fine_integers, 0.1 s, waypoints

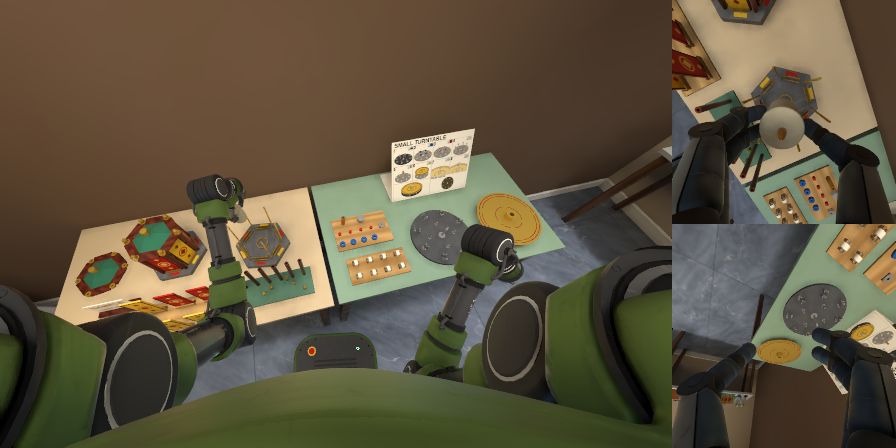R 314 -453 1159, 30 -30 -91, 70 71 0, 61, tips 0 -40 145, 12 38 147, -12 38 147. L 579 324 1113, 7 19 -98, 94 -35 0, 35, tips 0 26 144, 12 -27 146, -12 -27 146. Base. Head -3 60. Camera 100 -4 1823, 50 -3 -87, -5 -100 0
31447,-45268,115931,10345,25235,-2302,6110,0,-3978,14527,1152,3842,14656,-1152,3843,14656,57909,32352,111339,-24742,-17191,-2561,3534,0,2587,14437,1152,-2663,14650,-1152,-2651,14646,0,0,0,-540,10490

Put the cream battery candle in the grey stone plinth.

31408,-45280,116003,10335,25206,-2304,6144,0,-4032,14529,1151,3876,14659,-1151,3877,14659,58573,30801,103854,-24726,-17185,-2690,2085,0,794,13845,1151,-1099,14243,-1152,-1095,14239,24,-71,-12,-542,10450
